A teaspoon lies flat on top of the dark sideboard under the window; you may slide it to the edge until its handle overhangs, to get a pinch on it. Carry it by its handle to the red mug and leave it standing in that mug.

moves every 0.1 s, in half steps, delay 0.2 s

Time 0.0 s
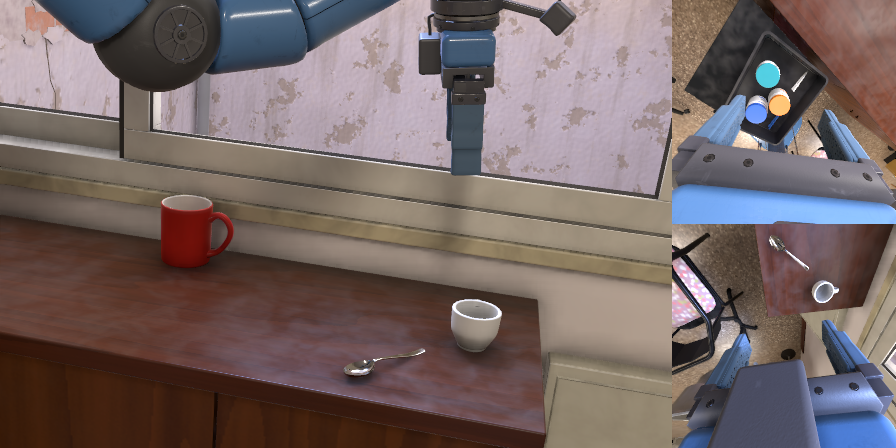C519 R539551455512599510507489599094e469519408 L299541462506599512594491533094e310513383

hold
R500502500 L500504500
R500512500e500514500 L500512500e500514500
R500526498e500528500 L500524498e500528500
R500536498e500538500 L500536500e500538500
R500544500e498542500 L500546500e500542498
R500552500e498544500 L498552500e501544496
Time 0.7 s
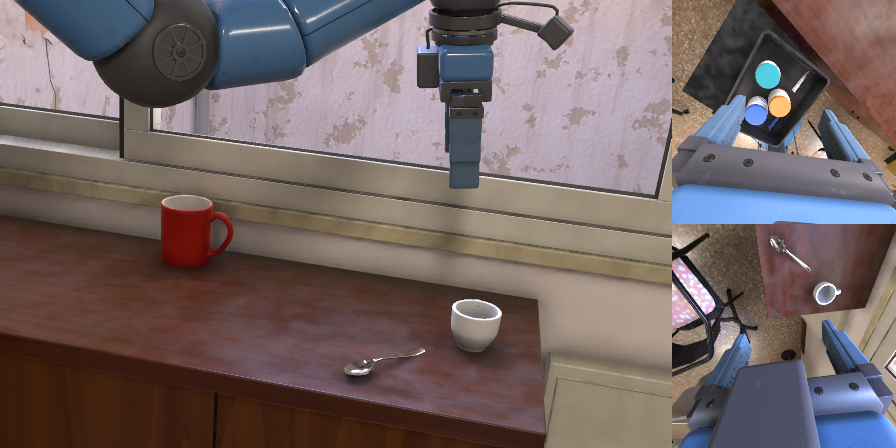C519 R539555455512599510507489599094e468522408 L299545462506599512594491533094e310516383

R500546500e498542500 L498546500e500542498
R500538500e500540500 L500540500e500540500
R500536500e500540500 L500536500e500540500
R500538500e500540500 L500538498e500540500
R500540500e500540500 L500538498e500540500
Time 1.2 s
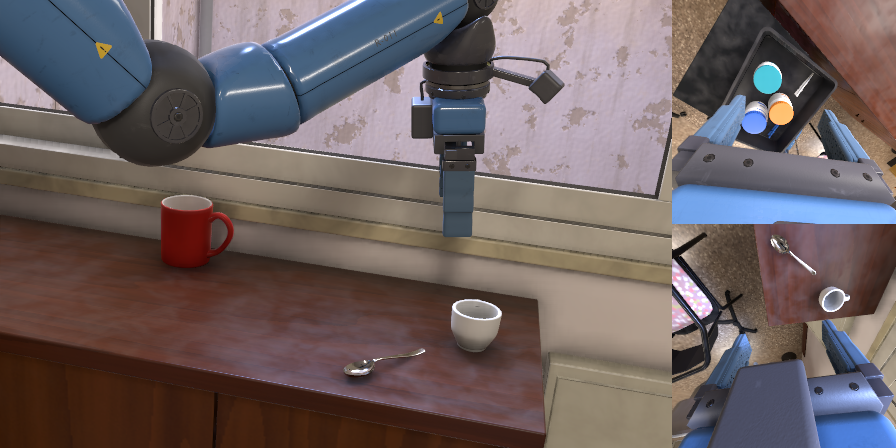C519 R539568456512599510507489599094e468534407 L299558462506599512594491533094e310528382

R500538500e500540500 L500538500e500540500
R500540498e500542500 L500540500e500540500
R500540498e500542500 L500542500e500540500
R498540500e500542500 L500542500e500542500
R500540500e500542500 L500540500e500542500
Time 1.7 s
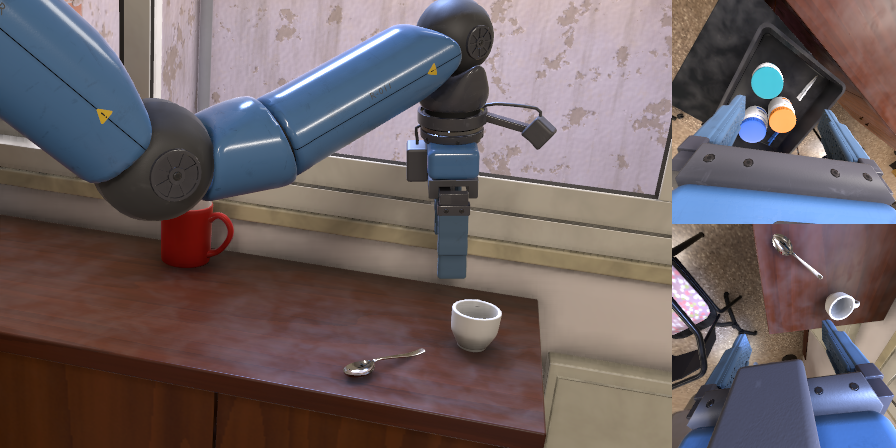C519 R539579455512599510507489599094e468545408 L299569462506599512594491533094e310540382

R500538500e500540500 L500536500e500540500
R500528500e502536500 L500526500e500536502
R500514500e502524500 L499516498e500524502
R500504498
hold
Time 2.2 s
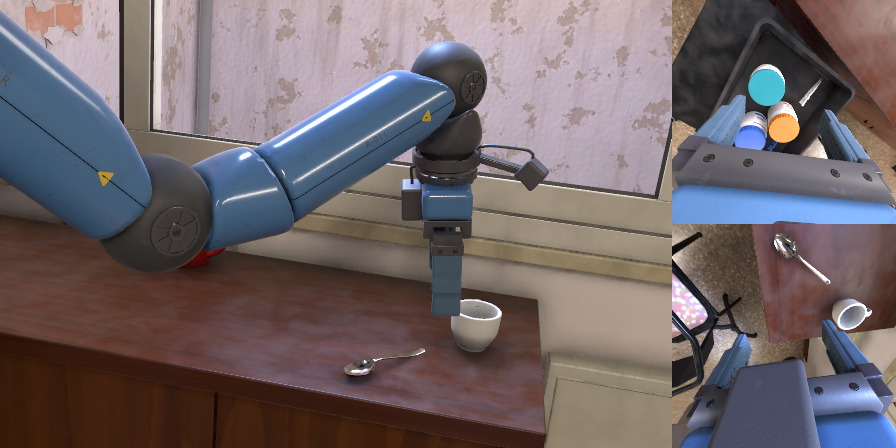C519 R538589456512599510507489599094e468557408 L299579462505599512594491533094e310551383

L500500500
hold
hold
R501502506502506500460
R499504512502514500460
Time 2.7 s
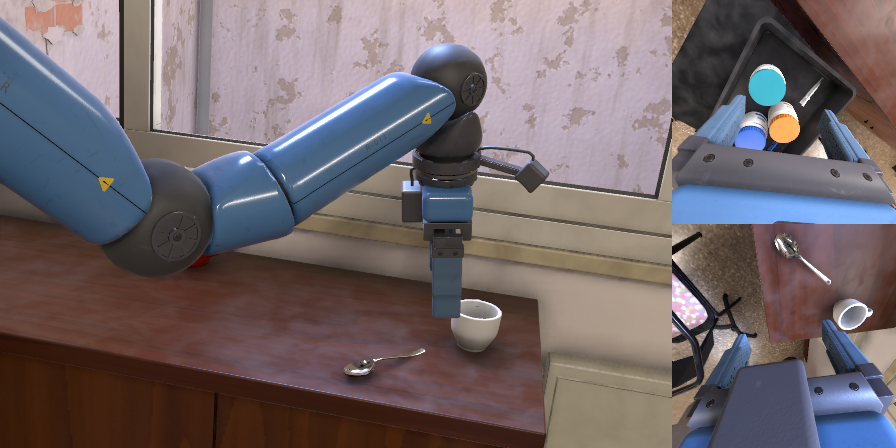C519 R539589455512599510507489599094e468558408 L299579462506599512594491533094e310552383

R499506514504524501460
R499506514506532501460
R499504514508534502460
R501504515508534502471
R501506515506534501500
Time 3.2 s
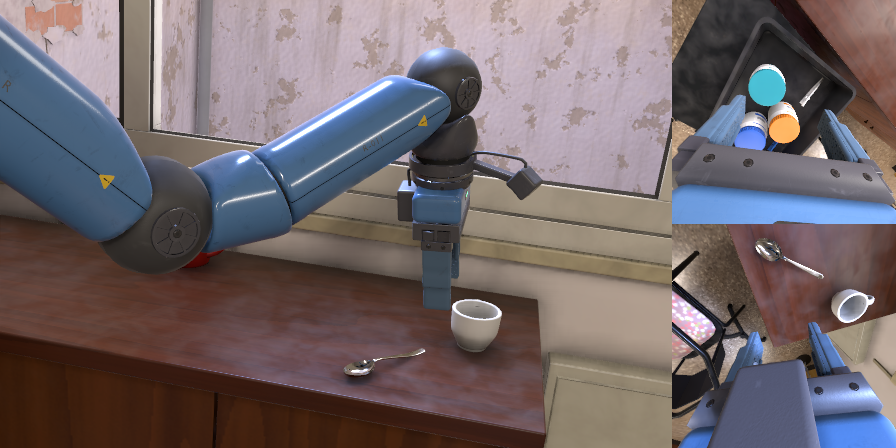C519 R538591459513598511528485595054e468557409 L299579462506599512594491533094e310552383

R501504515506536501500
R501504515508536502500
R499506514510534502500
R499506514507534504500
R501504515507536504500
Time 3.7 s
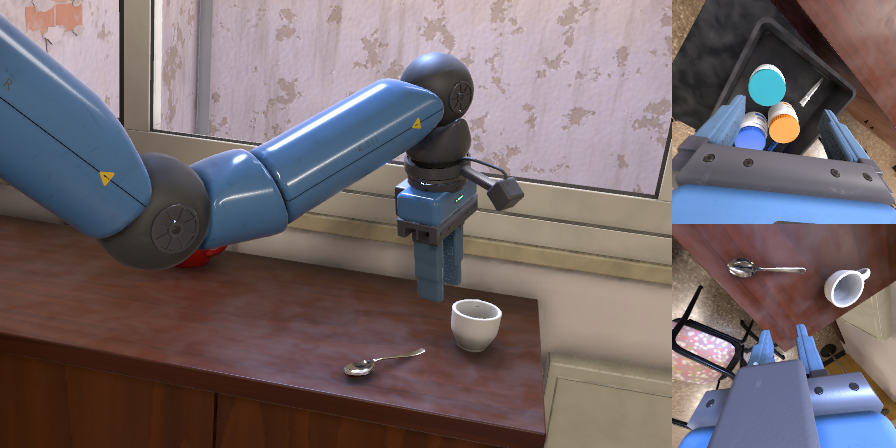C519 R539592463516598513558480579032e467557410 L299579462506599512594491533094e310552383

R501504515508536502500
R499506514508534502500
R501504515509534504500
R501504513509534504500
R501504513508534502500
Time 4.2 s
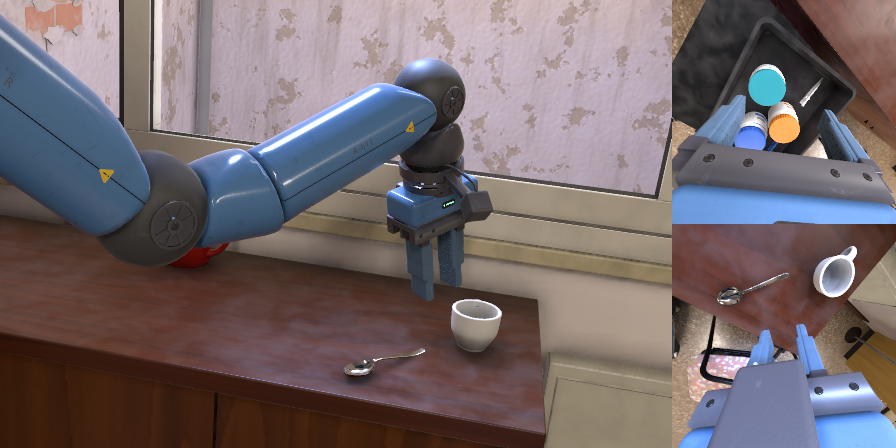C519 R539594467518597515582477553032e467557411 L299579462506599512594491533094e310552383

R499506514509534504500
R499504514509534504500
R501504515509536504500
R501504515509536504500
R499504514509534504500
